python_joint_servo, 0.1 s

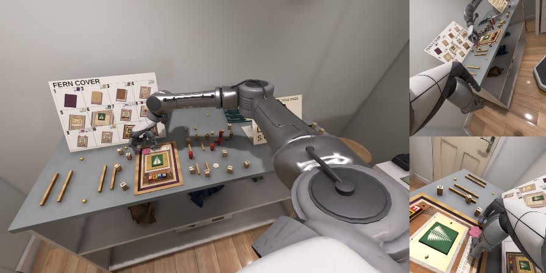R joints 70 51 -71 90 106 -51 -23, 675 -121 24, -15 7 -99, 36 93 1, 22, tips 15 24 122, 17 78 124, 7 47 79, -11 44 71. L joints 88 106 -92 120 127 -47 -43, 500 421 153, 0 0 -100, -50 87 0, 11, tips 15 -31 134, 17 -69 136, 7 -47 80, -11 -44 71. Torso joints 653. Base. Head -35 41. Camera 124 -47 539, 61 -43 -66, -57 -82 0
right.servo_j([1.216, 0.886, -1.232, 1.569, 1.859, -0.888, -0.398])
right.gripper.move(0.022)
right.move_thumb(0.015, 0.024, 0.122)
right.move_index(0.017, 0.078, 0.124)
right.move_middle(0.007, 0.047, 0.079)
right.move_ring(-0.011, 0.044, 0.071)
left.servo_j([1.534, 1.842, -1.613, 2.092, 2.220, -0.819, -0.745])
left.gripper.move(0.011)
left.move_thumb(0.015, -0.031, 0.134)
left.move_index(0.017, -0.069, 0.136)
left.move_middle(0.007, -0.047, 0.080)
left.move_ring(-0.011, -0.044, 0.071)
torso.move(0.653)
base.move(0.000, 0.000, 0.000)
head.move(-0.610, 0.722)

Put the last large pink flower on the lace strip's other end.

right.servo_j([1.239, 0.905, -1.217, 1.591, 1.869, -0.912, -0.375])
right.move_thumb(0.015, 0.024, 0.123)
right.move_index(0.017, 0.077, 0.124)
right.move_middle(0.007, 0.047, 0.080)
left.move_middle(0.006, -0.047, 0.080)
left.move_ring(-0.011, -0.043, 0.071)
head.move(-0.607, 0.722)
